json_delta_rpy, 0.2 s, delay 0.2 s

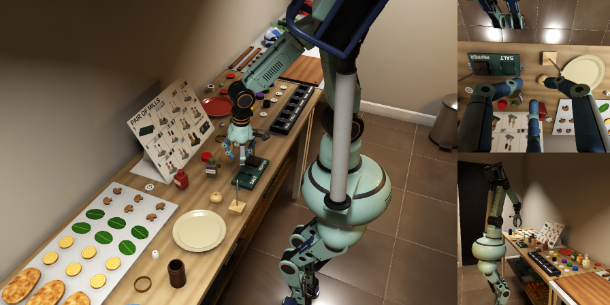R 267 226 206, 0 1 -100, 45 89 1, 42, tips 0 -29 146, 25 14 146, -26 15 146. Base. Camera -193 1193 1088, 36 -69 -63, -89 -46 -1

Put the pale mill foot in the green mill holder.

{"base": {"forward": 0.1, "left": 23.1, "turn_left": 1.2}}
